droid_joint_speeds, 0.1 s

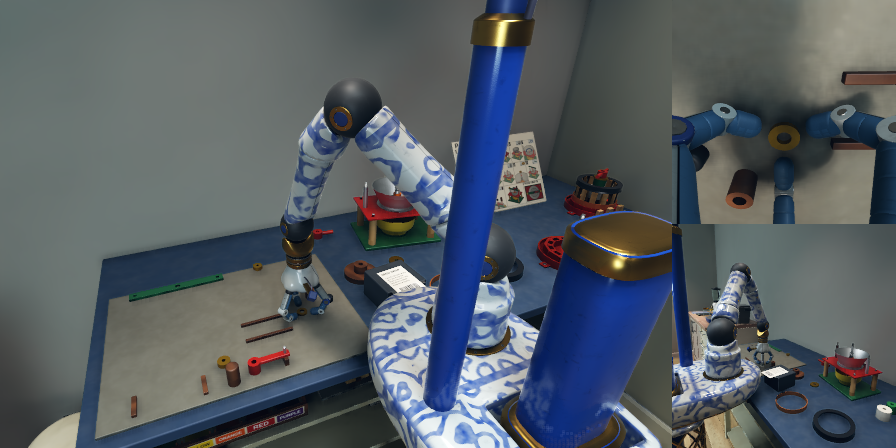R joints -53 39 -17 120 26 25 -43, 366 245 7, 0 -1 -100, 51 86 -1, 41, tips 0 -29 133, 24 14 132, -25 14 132. Torso joints 590. Base. Camera -413 479 686, 82 -34 -47, -39 -92 0

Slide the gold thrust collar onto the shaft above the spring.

[0.00, 0.00, 0.00, 0.00, 0.00, 0.00, 0.00, 0.78, 0.000, 0.035, 0.000, -0.022, -0.012, -0.003, 0.021, -0.011, -0.001, 0.000, 0.000, 0.000, 0.00]
